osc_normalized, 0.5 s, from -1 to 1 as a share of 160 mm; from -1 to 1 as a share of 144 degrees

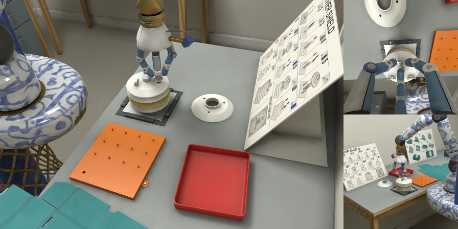R 436 146 116, 0 0 -100, -57 -82 0, 21, tips 0 -18 147, 16 10 147, -16 9 147. Base. Camera 729 -473 614, -28 67 -69, 94 34 -6

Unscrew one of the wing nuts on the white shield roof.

[-0.013, 0.015, -0.073, 0.000, 0.000, 0.072, 0.89, 0.000, 0.046, 0.000, -0.039, -0.024, -0.003, 0.037, -0.022, -0.003, 0.000, 0.000, 0.000]
